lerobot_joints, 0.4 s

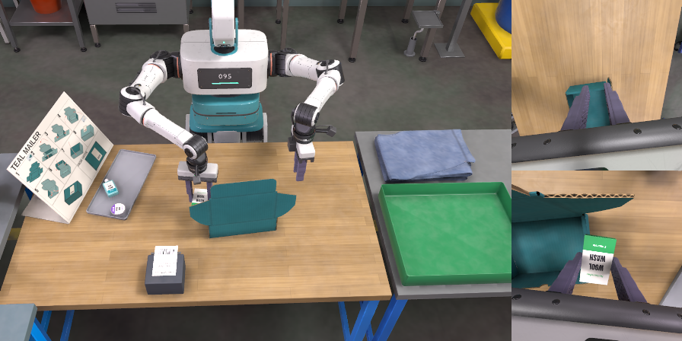R joints 103 17 -104 70 -75 86 -122, 549 -97 127, 0 0 -100, -13 -99 0, 55. L joints 119 26 -109 56 -65 100 -56, 573 237 273, 0 0 -100, 99 10 0, 29. Torso joints 316. Base. Camera 1663 7 1491, -67 5 -74, 5 100 2
{"right_j1.pos": 103.1, "right_j2.pos": 17.4, "right_j3.pos": -103.7, "right_j4.pos": 70.1, "right_j5.pos": -74.9, "right_j6.pos": 85.6, "right_j7.pos": -122.1, "right_grip.pos": 43, "left_j1.pos": 118.9, "left_j2.pos": 25.8, "left_j3.pos": -109.4, "left_j4.pos": 56.0, "left_j5.pos": -65.2, "left_j6.pos": 99.7, "left_j7.pos": -56.2, "left_grip.pos": 22, "t1.pos": 316.4, "forward.pos": 0.0, "left.pos": 0.0, "turn_left.pos": 0.0}

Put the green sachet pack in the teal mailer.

{"right_j1.pos": 100.5, "right_j2.pos": -1.7, "right_j3.pos": -102.9, "right_j4.pos": 55.7, "right_j5.pos": -74.0, "right_j6.pos": 85.5, "right_j7.pos": -129.4, "right_grip.pos": 41, "left_j1.pos": 118.8, "left_j2.pos": 25.9, "left_j3.pos": -109.4, "left_j4.pos": 56.2, "left_j5.pos": -65.2, "left_j6.pos": 99.6, "left_j7.pos": -56.2, "left_grip.pos": 22, "t1.pos": 317.8, "forward.pos": 0.0, "left.pos": 0.0, "turn_left.pos": 0.0}
